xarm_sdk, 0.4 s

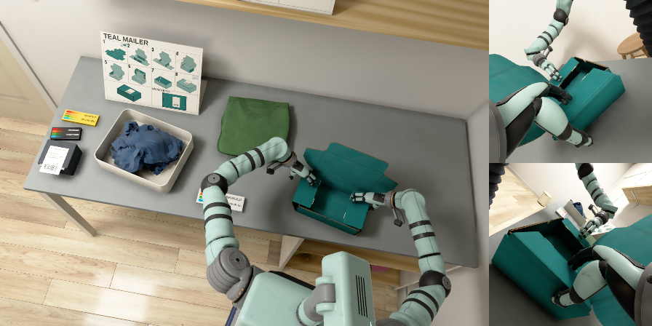R 554 -117 72, 0 20 -98, 0 98 20, 57, tips 12 4 104, 18 73 105, 3 74 105. L 549 131 79, 0 -21 -98, 2 98 -20, 70, tips 13 2 104, 18 -81 105, 4 -79 105. Base. Camera -124 168 1496, 41 13 -90, 39 -92 5
right.set_servo_cartesian([554.5, -116.6, 72.1, 168.6, 0.0, 179.9])
right.set_gripper_position(604)
right.move_thumb(12.5, 3.8, 104.3)
right.move_index(17.8, 73.4, 105.1)
right.move_middle(3.4, 73.8, 105.4)
left.set_servo_cartesian([548.5, 130.7, 79.1, -168.2, 0.3, 178.8])
left.set_gripper_position(737)
left.move_thumb(12.9, 2.4, 104.3)
left.move_index(17.7, -80.7, 105.3)
left.move_middle(3.7, -79.4, 104.7)
base.move(0.0, 0.0, 0.0)

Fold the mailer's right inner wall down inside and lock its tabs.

right.set_servo_cartesian([553.9, -115.5, 72.5, 168.6, 0.0, 179.9])
right.set_gripper_position(569)
right.move_thumb(13.0, 6.5, 104.3)
right.move_middle(3.4, 73.2, 105.4)
left.set_servo_cartesian([548.5, 130.9, 76.3, -168.6, 0.1, 178.9])
left.set_gripper_position(724)
left.move_thumb(12.7, 1.8, 105.1)
left.move_index(17.7, -80.5, 105.4)
left.move_middle(3.2, -76.8, 105.4)
base.move(0.0, -0.1, 0.0)
